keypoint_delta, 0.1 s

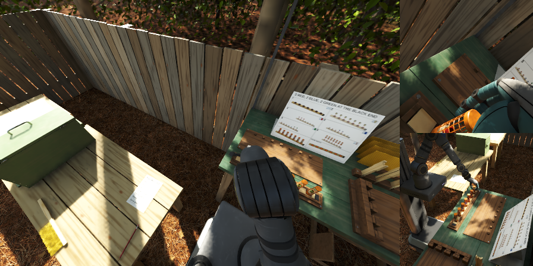R 254 650 365, 2 100 3, 52 -4 85, 20, tips 12 21 104, 20 54 105, 5 54 105. Base. Camera 724, 0 77 64, 100 0 0

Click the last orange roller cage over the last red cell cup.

R500487499498501497502500504t500497500i500503500m500503500 B500500500
